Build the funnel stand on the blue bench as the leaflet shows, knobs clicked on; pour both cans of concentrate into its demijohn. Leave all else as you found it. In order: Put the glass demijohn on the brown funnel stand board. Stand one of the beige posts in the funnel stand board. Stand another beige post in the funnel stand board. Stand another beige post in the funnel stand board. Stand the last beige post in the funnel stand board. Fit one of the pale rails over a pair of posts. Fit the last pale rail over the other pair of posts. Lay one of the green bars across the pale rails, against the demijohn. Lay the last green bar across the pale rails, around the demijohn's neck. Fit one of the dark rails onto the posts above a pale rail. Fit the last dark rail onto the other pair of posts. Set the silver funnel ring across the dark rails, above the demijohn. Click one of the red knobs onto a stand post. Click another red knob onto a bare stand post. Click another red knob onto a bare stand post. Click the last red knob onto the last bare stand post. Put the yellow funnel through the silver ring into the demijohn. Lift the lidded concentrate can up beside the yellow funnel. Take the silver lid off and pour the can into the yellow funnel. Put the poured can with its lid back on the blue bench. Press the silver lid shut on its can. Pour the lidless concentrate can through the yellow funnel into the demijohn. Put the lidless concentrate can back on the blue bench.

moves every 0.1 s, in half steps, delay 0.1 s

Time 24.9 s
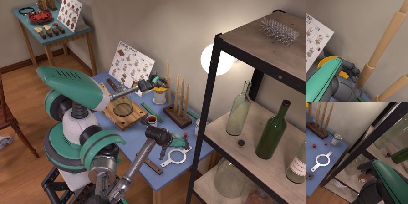C541 R526733433499600499579501561096t515488623i521606624m504606625r487607622l472604602e462710351 L524767601584554508509500400015t515468624i525437625m506439625r490458556l478458551e408776560

L401440509500510503500
L400450518499510502500
L398456527499510502500e407480528
L396468535499508502500e399474525
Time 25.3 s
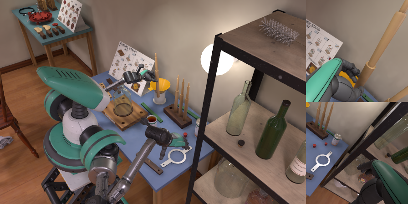C541 R526732433499600500579501561096t515488623i521606624m504606625r487607622l472604602e462710351 L504757604584555502503499400015t515468624i525437625m506439625r490458556l478458551e391774565

L395476542499508502500
L396490548499508502500
L398500552499508502500
L401514552500508500500
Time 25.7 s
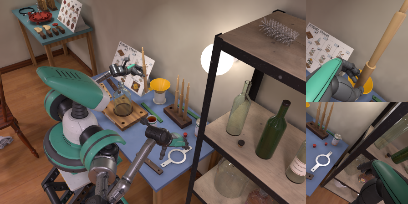C541 R526732433499600500579501561096t515488623i521606624m504606625r487607622l472604602e461710351 L483754613583555497498499400015t515468624i525437625m506439625r490458556l478458551e370768567

L404524554500508500500
L406538551500508500500i497512496r500499500
L410548549501506498500
L413558543500506497500
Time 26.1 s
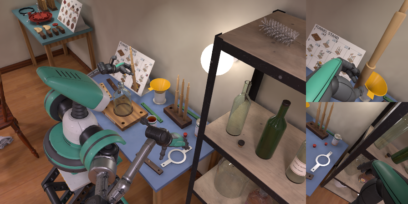C541 R526732433499600500579501561096t515488623i521606624m504606625r487607622l472604602e461710351 L464761623584554493492499400015t515468624i524437625m506439625r490457556l478458551e353766561

L418566540500506497500
L427572532
L441576523501504498500
L465568513
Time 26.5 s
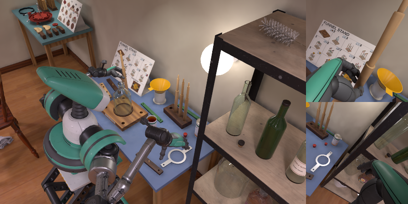C541 R526732433499600500579501561096t515488623i521606624m504606625r487607622l472604602e461710351 L449775630584553490489500401015t515468624i524437625m506439625r490457556l478458551e345769552

L485554506
L497530500
hold
hold
